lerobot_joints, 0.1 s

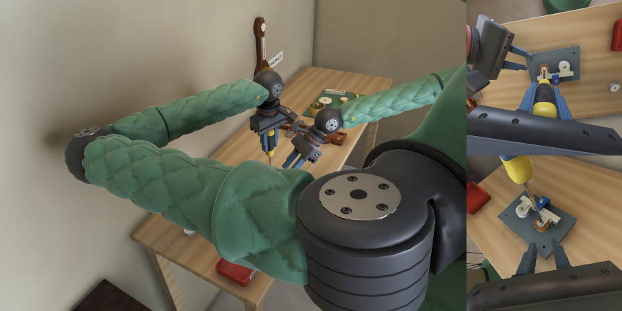R joints 53 58 -82 118 -106 38 -19, 637 -136 72, 19 64 -74, 96 -28 0, 30. L joints 81 23 -94 109 -101 86 -92, 655 -73 194, 1 0 -100, -3 100 0, 29. Torso joints 825. Camera -56 457 848, 69 -38 -61, -55 -83 -10
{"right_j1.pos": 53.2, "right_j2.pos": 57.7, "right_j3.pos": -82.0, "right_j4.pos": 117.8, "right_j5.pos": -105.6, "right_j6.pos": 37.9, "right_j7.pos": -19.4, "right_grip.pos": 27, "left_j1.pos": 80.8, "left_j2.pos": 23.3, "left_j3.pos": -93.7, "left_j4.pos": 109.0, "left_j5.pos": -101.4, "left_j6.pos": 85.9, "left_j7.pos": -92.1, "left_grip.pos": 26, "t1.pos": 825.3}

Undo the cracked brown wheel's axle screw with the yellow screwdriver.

{"right_j1.pos": 53.2, "right_j2.pos": 57.7, "right_j3.pos": -82.0, "right_j4.pos": 117.8, "right_j5.pos": -105.5, "right_j6.pos": 37.9, "right_j7.pos": -19.5, "right_grip.pos": 27, "left_j1.pos": 80.2, "left_j2.pos": 23.3, "left_j3.pos": -93.8, "left_j4.pos": 108.7, "left_j5.pos": -101.9, "left_j6.pos": 85.8, "left_j7.pos": -89.1, "left_grip.pos": 0, "t1.pos": 825.3}
